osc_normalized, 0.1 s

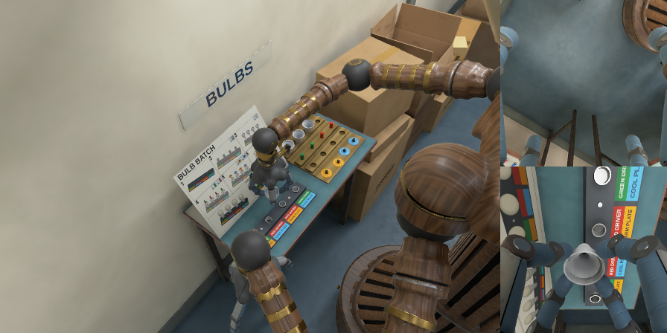R 584 197 117, 0 -1 -100, -72 69 0, 48, tips 0 -34 179, 35 -1 179, 0 34 179, -33 0 179. L 318 538 262, 0 0 -100, 0 -100 0, 195, tips 0 110 179, 110 0 179, 0 -110 179, -110 0 179. Base. Camera 52 723 1219, 48 -40 -78, -74 -66 -11

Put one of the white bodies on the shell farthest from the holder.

[-0.030, 0.144, -0.006, 0.000, 0.000, 0.000, 0.66, 0.000, 0.000, 0.000, 0.000, 0.000, 0.000, 0.000, 0.000, 0.000, 0.000, 0.000, 0.000, 0.000, 0.000, 0.000, 0.000, 0.000, 0.000, -1.00, 0.000, 0.000, 0.000, 0.000, 0.000, 0.000, 0.000, 0.000, 0.000, 0.000, 0.000, 0.000, 0.000, 0.000, 0.000]
